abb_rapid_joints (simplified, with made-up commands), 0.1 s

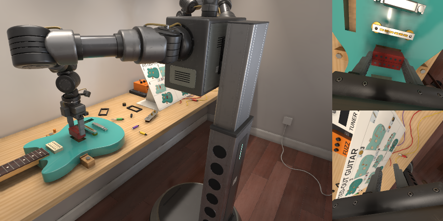R joints 138 52 -124 130 -76 25 -149, 400 -350 310, 0 0 -100, -74 -67 0, 28. L joints 98 68 -118 120 -70 -7 49, 385 443 91, 0 0 -100, -100 0 0, 67. Torso joints 745. Base. Camera -387 849 560, 54 -72 -43, -79 -61 3
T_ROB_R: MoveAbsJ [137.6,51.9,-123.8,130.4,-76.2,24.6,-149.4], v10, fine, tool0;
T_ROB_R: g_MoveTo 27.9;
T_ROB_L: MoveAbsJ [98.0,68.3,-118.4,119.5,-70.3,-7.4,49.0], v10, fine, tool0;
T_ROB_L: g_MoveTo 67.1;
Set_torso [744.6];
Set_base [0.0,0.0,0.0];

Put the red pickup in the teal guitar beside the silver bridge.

T_ROB_R: MoveAbsJ [137.6,52.0,-123.8,130.5,-76.2,24.6,-149.3], v10, fine, tool0;
T_ROB_L: MoveAbsJ [97.5,68.3,-118.4,119.3,-69.9,-7.7,48.8], v20, fine, tool0;
T_ROB_L: g_MoveTo 58.1;
